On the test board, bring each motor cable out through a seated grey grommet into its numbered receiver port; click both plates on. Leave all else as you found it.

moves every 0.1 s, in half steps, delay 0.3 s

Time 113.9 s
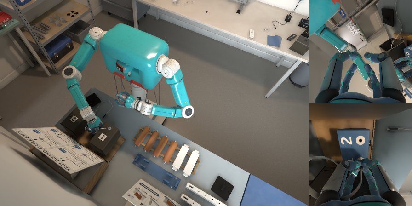C558 R406805390506600504597493523002t500496621i506500622m500511623r492500622e369738451 L443760423412512546519598511029t500521623i522500623m500479623r478500623e556783412

R501510502
R501514502
R501518502
R501520502
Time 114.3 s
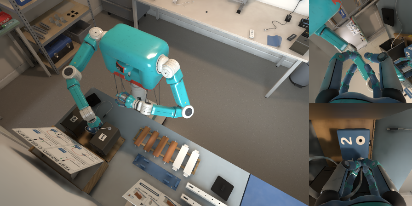C558 R406806390506600503597493523002t500496621i506500622m500511623r492500622e369738451 L443760423412512546519598511029t500521623i522500623m500479623r478500623e556783412

R501520502
R501516502
R501508502
R503502501
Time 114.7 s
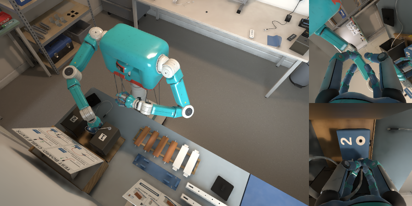C558 R406806390506600503597493523002t500496621i506500622m500511623r492500622e370739451 L443760424412512546519598511029t500521623i522500623m500479623r478500623e556783412

R503496501
hold
hold
hold
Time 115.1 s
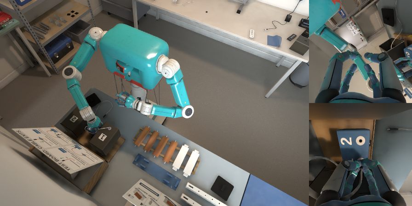C558 R406806390506600504597493523002t500495621i507500622m500511623r492500622e369739451 L443760423412512546519598511029t500521623i522500623m500479623r478500623e556783412

hold
Rt500520484i466500470m500464469r533500471
Rt500508492i480500483m500476482r520500484
Rt500486500i507500497m500503496r493500497
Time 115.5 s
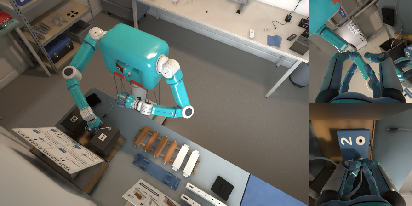C558 R406806390506600504597493523002t500496621i507500622m500511623r492500622e369738451 L443760423412512546519598511029t500521623i522500623m500479623r478500623e556783412

Rt500475502i526500500m500522500r475500501
Rt500474503i529500501m500526500r472500501
Rt500480502i526500502m500524501r475500502
Ri512500501m500511501r488500501
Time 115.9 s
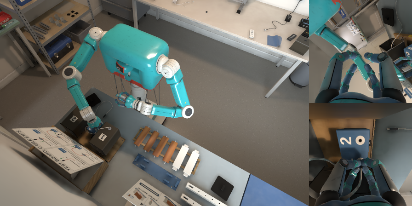C558 R406806390506600504597493523008t500490620i509500621m500512621r490500621e369739451 L443760423412512546519598511029t500521623i522500623m500479623r478500623e556783412

Rt500497500i503500500r494500500
Rr496500500
Ri499500500m500499500
R503492501
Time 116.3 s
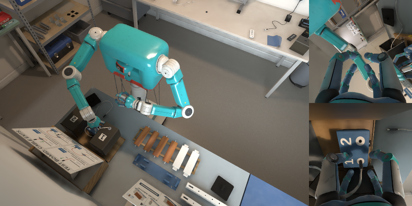C558 R406806390506600504597493523056t500466623i535500623m500535623r466500623e369738451 L443760423412512546519598511029t500521623i522500623m500479623r478500623e556783412

R502482499
R504472499
R504466500
R501464502
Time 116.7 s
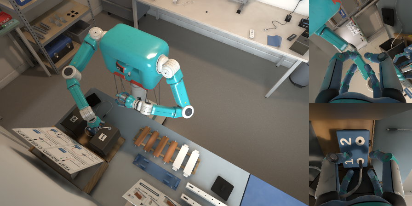C558 R406805390506600504597493523055t500466623i535500623m500535623r465500623e369738451 L443760423412512546519598511029t500521623i522500623m500479623r478500623e556783412

R492464507498490501500
R484466513499482503500r501500500
R480466515499478503500r502500500
R484464513498476501500r503500500e480474504
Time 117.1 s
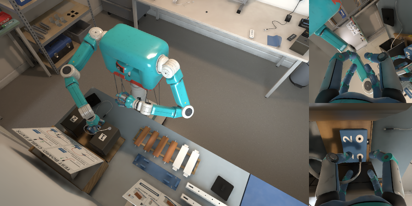C558 R406799391506600503597493524055t500466623i535500623m500535623r463500623e368736451 L443760423412512546519598511029t500521623i522500623m500479623r478500623e556783412

R490466508498470501500
R495470504499466503500
R500472504499466503500
R499470503498466501500
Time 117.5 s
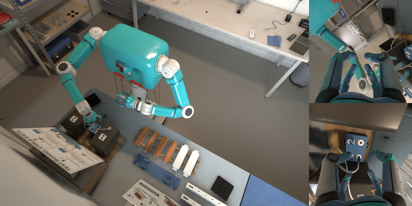C558 R402792393505600503591495540055t500466623i535500623m500535623r465500623e363731453 L443760423412512546519598511029t500521623i522500623m500479623r478500623e556783412

R497470503498466501500
R498472505498466501500
R500472504497466503500
R499470503497466503500
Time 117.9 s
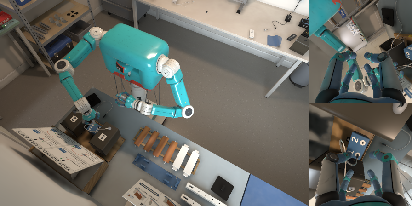C558 R401786394503600503578496562055t500466623i535500623m500535623r466500623e361727453 L443760423412512546519598511029t500521623i522500623m500479623r478500623e556783412

R497470503498466501500
R497474503498470501500
R499480503498476501500
R501484502499482503500
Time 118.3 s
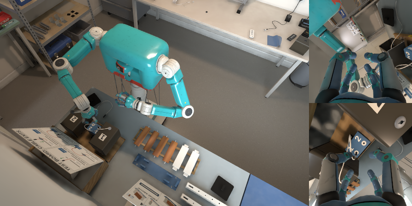C558 R401781394501600501560499580055t500466623i535500623m500535623r466500623e360724454 L443760423412512546519598511029t500521623i522500623m500479623r478500623e556783412

hold
R501496502500498500500
hold
hold
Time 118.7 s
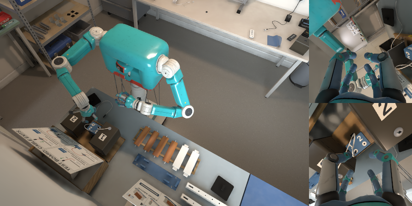C558 R400777394500600500546500589055t500466623i535500623m500535623r466500623e359721454 L443760423412512546519598511029t500521623i522500623m500479623r478500623e556783412

R501470502
R501444502
R501436502
R501446502
R501468502
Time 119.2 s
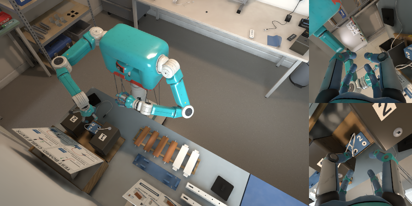C558 R400775394500600500545500589055t500466623i535500623m500535623r466500623e359720454 L443760423412512546519598511029t500521623i522500623m500479623r478500623e556783412

R500486500
hold
R503498501
hold
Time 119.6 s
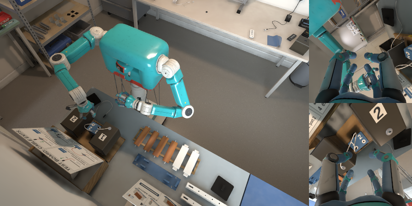C558 R400764394500600500546500589055t500466623i535500623m500535623r466500623e359715454 L443760423412512546519598511029t500521623i522500623m500479623r478500623e556783412

Rt500494502i509500502m500505502r491500502
Rt500482503i528500502m500518503r471500502
Rt500472503i546500495m500530502r455500496
Rt500468499i551500486m500533499r450500487
Rt500478497i533500487m500524497r463500484
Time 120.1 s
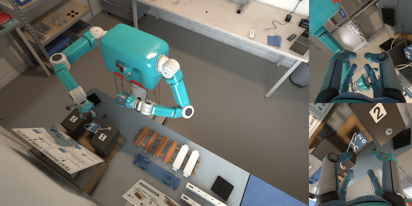C558 R400764394500600500546500589056t500465623i536500623m500535623r465500623e359715454 L443760423412512546519598511029t500521623i522500623m500479623r478500623e556783412

Rt500487497i516500491
Ri509500493m500504498r491500492
Rt500498499i507500494r494500495
R501498502500502500500t500504499m500496499r495500496e500494500 L504498500
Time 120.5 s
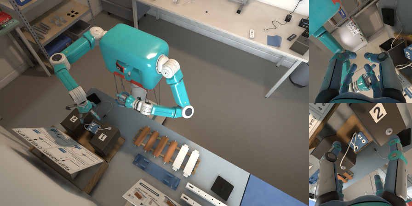C558 R400764394500600500546500589123t500432625i587500616m500568625r413500616e359715454 L443760423412512546519598511029t500521623i522500623m500479623r478500623e556783412

R502502506497510499500t500512500m500489500 L516498491
R506506509495518498500t500512500m500489500 L528498484
R510512513494526496500t500511500m500489500 L532498483
R510516515493534494500t500507500m500490500 L529498486
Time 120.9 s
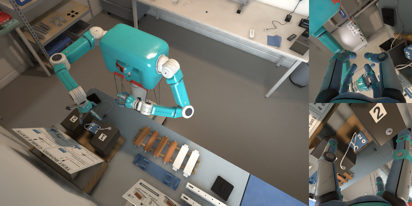C558 R400765394500600500546500589126t500428623i595500609m500571623r406500610e359714454 L443760423412512546519598511029t500521623i522500623m500479623r478500623e556782412

R511516517493536494500t500506500m500489500 L516498491
R513516516494536496500t500505500m500489500
R512516514492536497500t500505500m500489500
R512518514491536495500t500506499m500489497 L501496502
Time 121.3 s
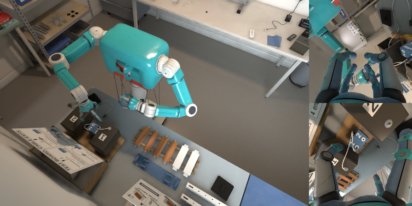C558 R402767397502600496562502579102t500442623i596500608m500558624r404500609e356716456 L449761419412512546519598511029t500521623i522500623m500479623r478500623e562780414

R511518517493534494500t500508500m500489494
R511516517493534494500t500508500m500488490
R511518517494536496500t500508499m500488490e492512507
R511518517492536497500t500507497m500489493e492508507
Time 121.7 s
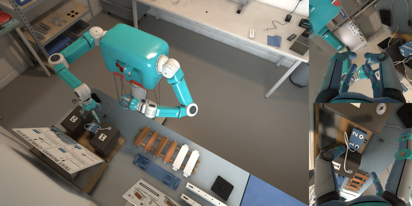C558 R404772400504599490581503559083t500448623i596500608m500545623r404500609e353720459 L450761419412512546519598511029t500521623i522500623m500479623r478500623e562780414

R511516517491536495500t500509493m500489497
R511516517493536494500t500511490m500490499
R511518517494536496500t500512491m500492500
R511518517492534497500t500510494m500494499
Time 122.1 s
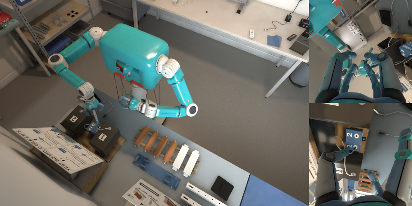C558 R407776403503599484593503536058t500458622i596500608m500530612r404500609e351723461 L450760419412512546519598511029t500521623i522500623m500479623r478500623e562780414

R511518517494534496500t500507497m500495499
R511516517496536495500t500505499
R511518517500536496500t500505500
R511518517502536495500t500505500
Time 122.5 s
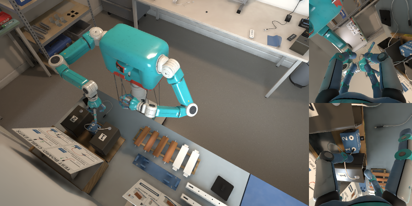C558 R409780406502597477600501510035t500472612i596500608m500521612r404500609e350726462 L450760419412512546519598511029t500521623i522500623m500479623r478500623e562780414

R509516518505536496500t500506500
R509516518507536495500
R509518516509536494500t500501499m500498499
R509518516507536495500t500504497i499500501m500491495r502500502
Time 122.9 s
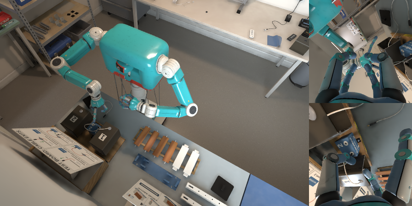C558 R411784410499597477598497483026t500478611i596500608m500517611r404500609e351731462 L450760419412512546519598511029t500521623i522500623m500479623r478500623e562780414

R507518519507534495500t500501499i500500501m500498499r501500500
R507516519507534495500t500505498i499500501m500494497r502500501
R507516519507536497500t500500502i501500500m500504503r499500499
R506518519507536497500m500504503r498500498
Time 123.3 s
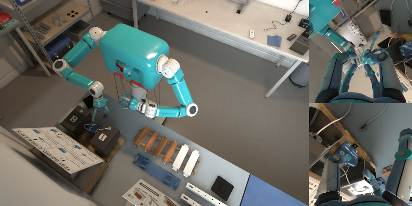C558 R413788413497598483590495457020t500482610i596500608m500515610r404500609e353735461 L450760419412512546519598511029t500521623i522500623m500479623r478500623e562780414

R506518519507536495500r498500498
R506516519507536495500r497500497
R504516520507534495500r498500498
R502516521507534495500r498500498
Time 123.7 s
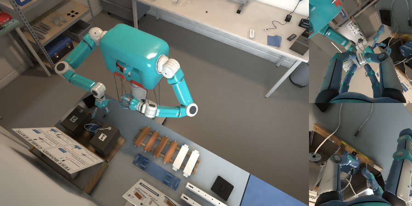C558 R414793417496599489575496434016t500484610i596500608m500514610r407500611e355740462 L450760419412512546519598511029t500521623i522500623m500479623r478500623e562780414

R502516521507534495500
R501516519507534495500r498500498
R502514514505526496500r498500498
R501510513504518499500
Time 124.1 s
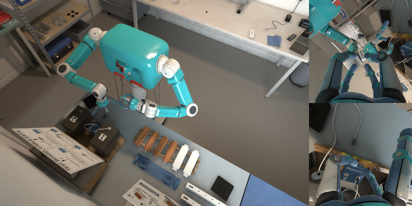C558 R415797422497600495555497417019t500483611i597500608m500516611r408500612e355745463 L450760419412512546519598511029t500521623i522500623m500479623r478500623e562780414

R501502508502510499500r497500497
hold
hold
R498498501500500500500
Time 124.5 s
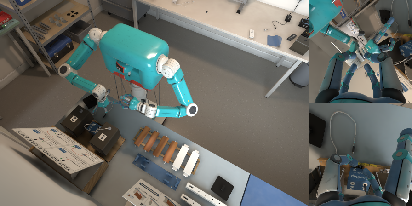C558 R415800425500600500538500407019t500483611i597500608m500516611r410500614e355749466 L450760419412512546519598511029t500521623i522500623m500479623r478500623e562780414

R498498501500498500500
R498502501500490500500
R497508503500480500500
R495512504500470500500
